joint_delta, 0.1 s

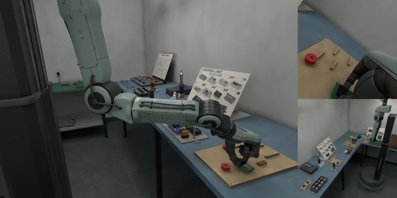R joints 28 1 88 30 -51 -43, 574 -150 838, 16 1 -99, 98 7 16, 6, tips 19 38 148, 21 73 150, 8 53 79, -13 49 71. Torso joints 783. Base. Camera 121 -662 1255, 22 93 -27, 97 -25 -5

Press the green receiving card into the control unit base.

R500498523492482512494t502519494i503481494m500501497r500501497 B500500500
